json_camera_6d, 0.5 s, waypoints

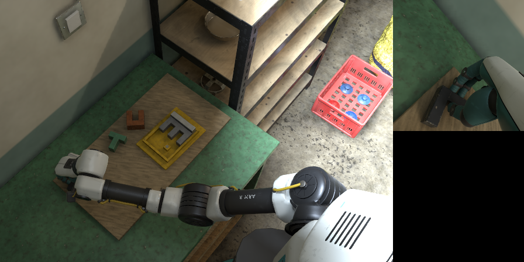R -389 158 1332, -2 47 88, -93 -34 16, 14, tips 15 33 124, 24 61 125, 7 62 125, -10 40 60, -21 40 55. Base. Camera 1295, 2 -47 -88
{"arm": {"position": [-0.389, 0.158, 1.332], "rotation": [-0.373, 0.816, -0.441, -0.928, -0.337, 0.161], "gripper": 0.014, "thumb": [0.015, 0.033, 0.124], "index": [0.024, 0.061, 0.125], "middle": [0.007, 0.062, 0.125], "ring": [-0.010, 0.040, 0.060], "little": [-0.021, 0.040, 0.055]}, "base": [0.000, 0.000, 0.000]}

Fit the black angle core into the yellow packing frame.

{"arm": {"position": [-0.382, 0.147, 1.317], "rotation": [-0.344, 0.830, -0.438, -0.939, -0.311, 0.149], "gripper": 0.000, "thumb": [0.017, 0.053, 0.117], "index": [0.022, 0.051, 0.122], "middle": [0.006, 0.053, 0.122], "ring": [-0.010, 0.042, 0.056], "little": [-0.022, 0.042, 0.051]}, "base": [0.000, 0.000, 0.000]}
